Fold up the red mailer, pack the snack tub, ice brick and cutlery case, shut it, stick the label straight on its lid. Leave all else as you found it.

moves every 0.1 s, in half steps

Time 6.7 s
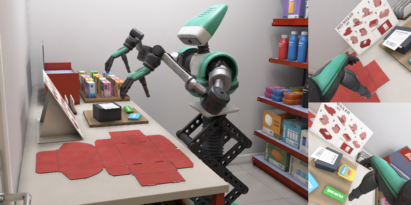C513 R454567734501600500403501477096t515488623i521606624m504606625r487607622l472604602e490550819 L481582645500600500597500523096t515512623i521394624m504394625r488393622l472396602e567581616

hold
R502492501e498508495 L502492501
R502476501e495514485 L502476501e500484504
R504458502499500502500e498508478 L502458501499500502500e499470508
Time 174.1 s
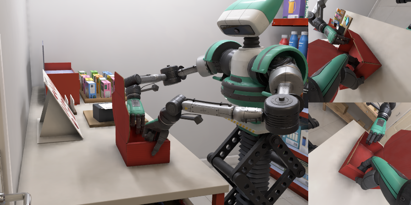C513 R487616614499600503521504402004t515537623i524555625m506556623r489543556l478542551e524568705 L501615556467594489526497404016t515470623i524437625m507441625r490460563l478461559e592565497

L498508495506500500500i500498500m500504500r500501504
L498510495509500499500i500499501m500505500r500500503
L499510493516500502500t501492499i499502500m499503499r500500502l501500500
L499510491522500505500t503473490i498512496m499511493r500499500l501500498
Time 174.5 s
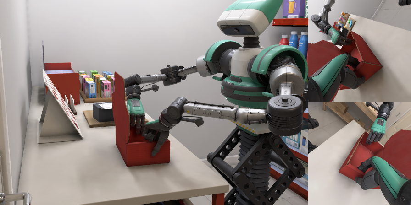C513 R487616614499600503521503402004t515537623i524555625m506556623r489543556l478542551e524568705 L501615557465594496525506403014t515470624i523437625m506444625r490459564l479461560e594566496

L500510489526500504500t506458479i497521491m498518488r500499498
L499510491526500504500t506456475i497519491m498521486r500499498l501500497e523508496
L500510494524500504500t506457475m497523486r500499498e519506497
L500510496518500503500i498516493r500499498l501500497
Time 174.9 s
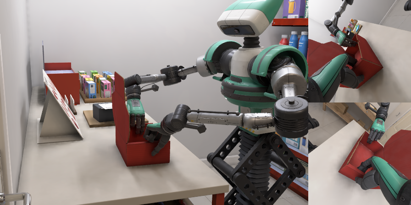C513 R487616614499600503521504402004t515537623i524555625m506556623r489543556l478542551e524568705 L501615556461592511524522406003t514464622i521446622m507446624r490456561l479461556e599567495

L499508497513498501500t507459476
Lm498522486r500500498l500500498
Lt507461477l500500498
hold
hold
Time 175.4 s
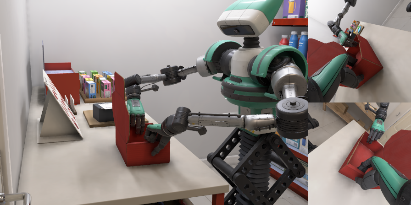C513 R487616614499600503521504402004t515537623i524555625m506556623r489543556l478542551e524568705 L501615555461591514525525406003t514463622i523446622m506445625r490455559l479461553e600567495

L493504501496504479500t506466482i498511495m499518489r500501498l500499498
L490500503490506457500t504473488i498508497m499515492
L486498503486506445500t504477491i499506498m499513493
L486498503485506446500t504479492i499505498r500501499l500499500
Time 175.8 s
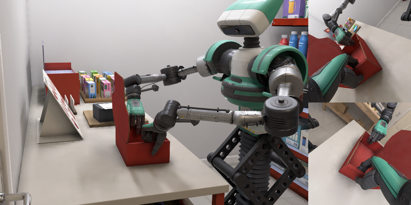C513 R487616614499600503521504402004t515537623i524555625m506556623r489543556l478542551e524568705 L501615556483598509526513404004t514465623i522445623m504446625r490456556l479460551e589566498

L491502501489504463500t504480492i500503498m501512493r500501499
L496508500494500482500t504481493m502510495l500499500
L498514499t504481493i500501500m501508496l500499500
L499518497t503482493m499507496
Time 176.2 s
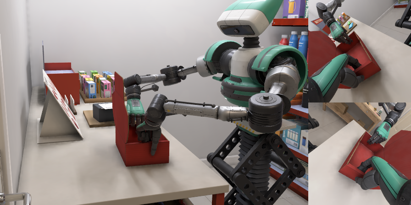C513 R487616614499600503521504402004t515537623i524555625m506556623r489543556l478542551e524568705 L500615556498600503525503403005t514466624i523446622m507447624r490456555l478459551e582565501

L501522498
L501526498t503482494m499506497
L501526498
Lt503482494
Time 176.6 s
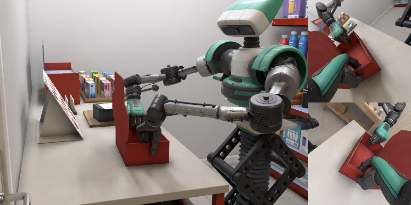C513 R487615614498600503521504402004t515537623i524555625m506556623r489543556l478542551e524568705 L500615556497600503525503403005t514467624i523446623m506447624r490456554l478459551e582565502

hold
Li500500499
Lt503483494
hold
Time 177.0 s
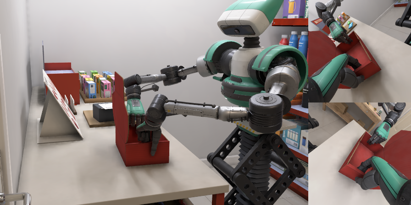C513 R487616614498600503521504402004t515537623i524555625m506556623r489543556l478542551e524568705 L500615556497600502525503403005t514467624i523446622m506447624r490456554l478459551e582565502

Rt502521491i498493497m500490495 L501526498t502487496m499504498
Rt500508497i499497499m500496498 L501528498t501496499m500501499r500500501
Rt500499500i500501500m500501500 L502530496t500501500i500499500m500499500r500500501
Rt500499500 L502530496t500501500
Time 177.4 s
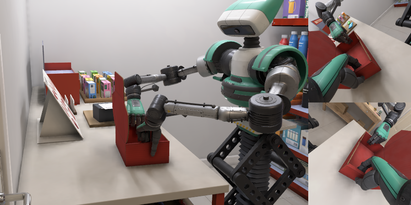C513 R487616614499600503521504402007t515535623i523557625m506557624r489543556l478542551e524568705 L500615556497600503525503403009t514469624i523445622m506447623r490457553l478459551e582566502

R498506499498498499500t500499500i500502500m500502500 L500526496t500501500i500497501m500498501r500500501
R491498501489496495500t500498500i500502500m500502500 L499508493504500495500t500501499m500497500
R486488503478494491500t500494500i500507500m500506500r500499502l500499501 L497486490510502496500t500504499i500493501m500492500r500500503l500501501
R487472505470494490500t500488501i500514500m500513501r500498505l501497503 L496466490523502501500t501510500i501485502m500484501r500502508l501502503
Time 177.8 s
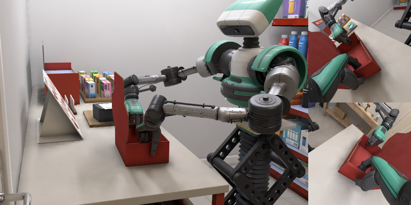C513 R485614614502600493524493403017t514531623i523562625m506562624r490543557l478541551e525569706 L500614556498600507524507403018t514473623i523439623m506440624r490457555l478459552e582566502

R495454507465498490500t501487501i500515500m500514501r500498506l500499504 L498448495533500505500t501514501i501480502m500480502r500502506l501502505
R500430506466500493500i500510500m500509501r500500504l501499503 L504426495534498507500i501484501m500484501r500502507e522492488
R503412510474504494500m500504501r500500502l501500505 L506404490530496506500i500492500r500501505e522482483
R501406529489518495500r500500502e517462542 L512394466518488503500i500498500r500501504l500500502e534468475
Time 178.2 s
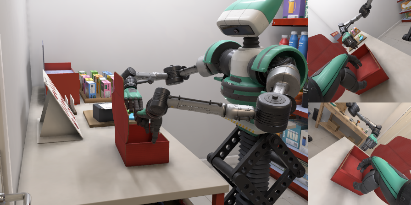C513 R485599615506596473521472406040t515520624i523575625m506574625r490542563l479539557e528568711 L500597554493596528525529408049t515485624i524421625m506422625r491460564l479461556e586564499

R498414551506534496500r500500502l500500504 L521400444507478499500
R498422568519546497500r500500502l500500502 L527400424500468496500m500499500l500500502
R500436574527550498500 L533406419494464493500r499500501
R500444569529548499500r500499501 L533408414490464492500l500500502
